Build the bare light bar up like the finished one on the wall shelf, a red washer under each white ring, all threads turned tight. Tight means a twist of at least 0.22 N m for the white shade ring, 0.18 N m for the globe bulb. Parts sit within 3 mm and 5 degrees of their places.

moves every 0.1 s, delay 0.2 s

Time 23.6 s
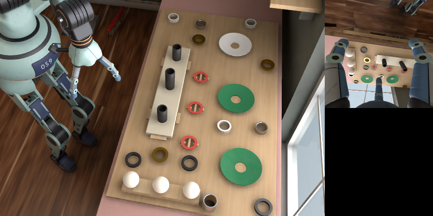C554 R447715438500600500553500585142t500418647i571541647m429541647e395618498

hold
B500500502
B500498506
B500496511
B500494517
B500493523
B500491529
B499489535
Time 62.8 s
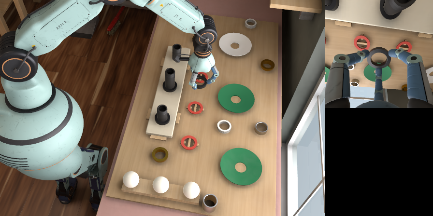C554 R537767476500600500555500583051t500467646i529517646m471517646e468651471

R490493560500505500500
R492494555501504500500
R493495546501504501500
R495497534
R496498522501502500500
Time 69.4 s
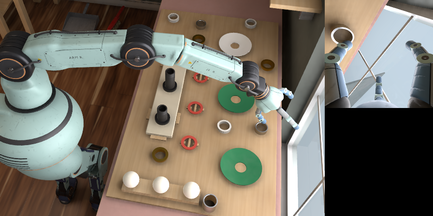C554 R608766436563578497578437495132t500426647i564537647m436537647e486691446

R501512499
R501516499
R500518499
R500516499
R498513499
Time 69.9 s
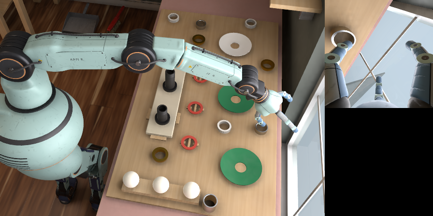C554 R608770436563578497578437495132t500426647i564537647m436537647e486695445

R492507497500500502500
R485504494500500504500
R480502491500500505500
R476503490500500507500
R475503490500500507500
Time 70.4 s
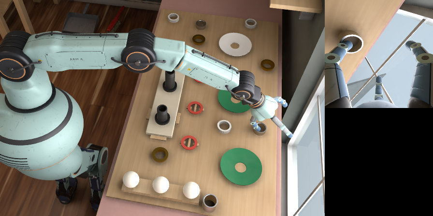C554 R604776434560580497580440496132t500426647i564537647m436537647e486694445

R475503490500500507500
R475503490501500507500
R476503490501500507500
R479502492500500506500
R484501494500500504500
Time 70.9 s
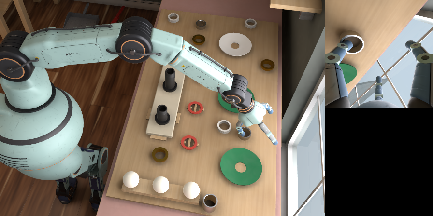C554 R590778428550587497586450495132t500426647i564537647m436537647e484682443

R491494496500500502500
R496489499500500503500t500506500i495497500m505497500
R494491502500498508500t500512500i490494500m510494500
R488498503499496514500i490494500m510494500
R480504503499495521500t500507500i490494500m510494500
